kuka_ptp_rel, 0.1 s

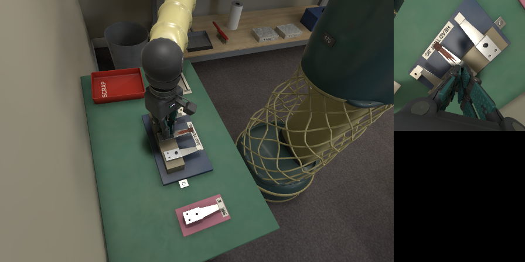R joints 88 10 92 77 88 91 -52, 806 149 72, -1 0 -100, 87 49 -1, 6. Torso joints 644. Camera 891 522 605, -26 -52 -81, -95 30 11

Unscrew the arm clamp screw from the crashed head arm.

PTP_REL {A1 -0.78, A2 -0.38, A3 0.14, A4 -0.49, A5 -0.81, A6 -0.12, A7 -10.81}
GRIP(4.0)
SET_torso({t1 9.2})
